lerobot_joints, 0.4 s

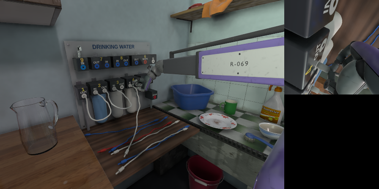R joints 19 84 253 50 -80 83, 835 -60 250, 37 93 -5, 6 -8 -99, 0, tips 18 39 104, 20 54 103, 7 32 70, -7 29 64, -17 31 56. Torso joints 708. Base. Camera 129 370 462, 77 -56 -31, -60 -80 -3
{"j1.pos": 18.5, "j2.pos": 83.9, "j3.pos": 252.5, "j4.pos": 50.5, "j5.pos": -80.5, "j6.pos": 83.5, "grip.pos": 0, "thumb_x.pos": 18.2, "thumb_y.pos": 39.2, "thumb_z.pos": 103.8, "index_x.pos": 19.7, "index_y.pos": 53.5, "index_z.pos": 102.9, "middle_x.pos": 7.0, "middle_y.pos": 32.1, "middle_z.pos": 69.7, "ring_x.pos": -7.5, "ring_y.pos": 29.0, "ring_z.pos": 63.6, "little_x.pos": -16.6, "little_y.pos": 30.9, "little_z.pos": 55.7, "t1.pos": 708.1, "forward.pos": 0.0, "left.pos": 0.0, "turn_left.pos": 0.0}

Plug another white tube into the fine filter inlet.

{"j1.pos": 18.7, "j2.pos": 84.0, "j3.pos": 249.3, "j4.pos": 50.5, "j5.pos": -80.8, "j6.pos": 83.3, "grip.pos": 0, "thumb_x.pos": 21.1, "thumb_y.pos": 63.1, "thumb_z.pos": 84.8, "index_x.pos": 24.6, "index_y.pos": 32.6, "index_z.pos": 82.9, "middle_x.pos": 6.9, "middle_y.pos": 32.2, "middle_z.pos": 70.0, "ring_x.pos": -8.2, "ring_y.pos": 28.3, "ring_z.pos": 62.3, "little_x.pos": -16.0, "little_y.pos": 30.9, "little_z.pos": 56.6, "t1.pos": 708.1, "forward.pos": 0.2, "left.pos": 0.0, "turn_left.pos": 0.0}
